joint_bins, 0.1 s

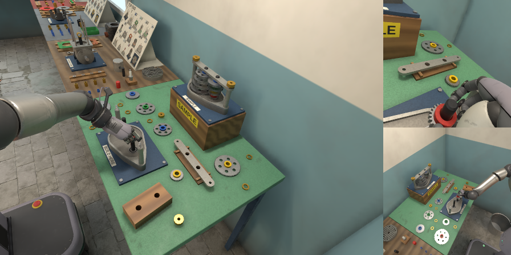R joints 133 49 35 125 57 70 -26, 507 -200 97, 40 21 -89, 43 -90 -2, 17, tips 14 19 91, 15 60 92, 5 37 52, -8 36 47. Torso joints 660. Base. Camera 343 -725 636, 46 59 -67, 83 -54 10

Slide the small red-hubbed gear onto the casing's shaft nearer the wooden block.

120 125 126 126 120 126 135 7 128 128 128 128 128 128 128 128 128 128 128 128 128 128 128 128
